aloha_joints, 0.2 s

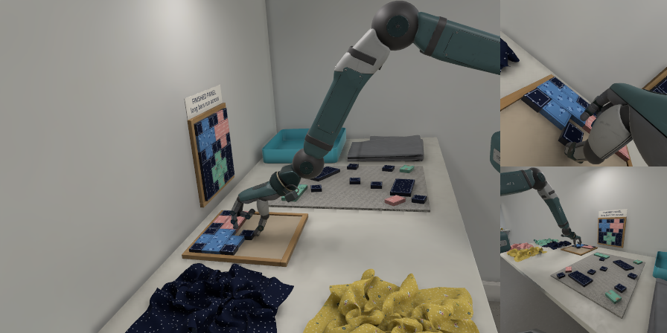R joints 16 58 94 -25 6, 715 -165 34, 29 -1 -96, 90 -34 28, 26, tips 15 18 124, 15 75 125, 6 44 74. Torso joints 664. Base. Camera 685 837 518, 0 -95 -30, -99 3 -10
[0.274, 1.010, 1.640, -0.438, 0.108, 0.27, 0.015, 0.018, 0.124, 0.015, 0.075, 0.125, 0.006, 0.044, 0.074, 0.664, 0.000, 0.000, 0.000]

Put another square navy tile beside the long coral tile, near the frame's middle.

[0.274, 1.024, 1.605, -0.415, 0.108, 0.28, 0.015, 0.019, 0.124, 0.015, 0.075, 0.125, 0.006, 0.044, 0.074, 0.664, 0.000, 0.000, 0.000]
